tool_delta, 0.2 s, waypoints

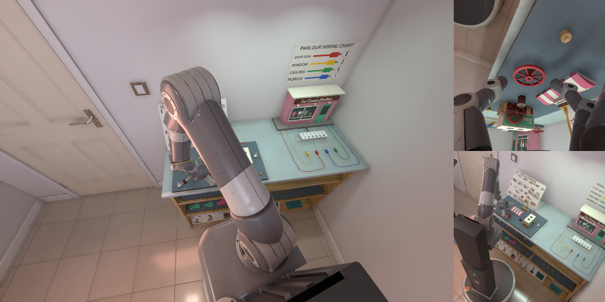R -100 820 475, 34 91 26, -61 0 79, 76, tips 0 -51 176, 30 125 157, 0 48 178, -30 123 159. Base. Head -21 52. Camera 882, 0 78 62, 100 0 0

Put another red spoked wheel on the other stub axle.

R506500514500500500501t500499499i500500500m500500500r500503498 B500500500 E500500
